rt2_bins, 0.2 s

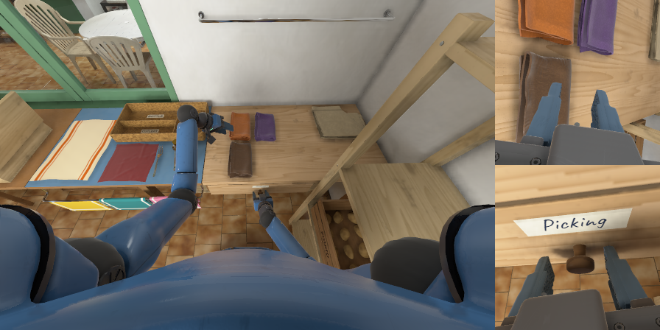R 466 -70 698, 78 10 -61, 12 -99 0, 59. L 674 96 993, 38 -56 -73, -10 -81 57, 36. Base. Head 0 58. Camera 99 0 1592, 53 0 -85, 0 -100 0

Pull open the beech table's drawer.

0 128 128 128 128 128 128 115 128 128 128 128 128 128 156 128 128 128 128 128
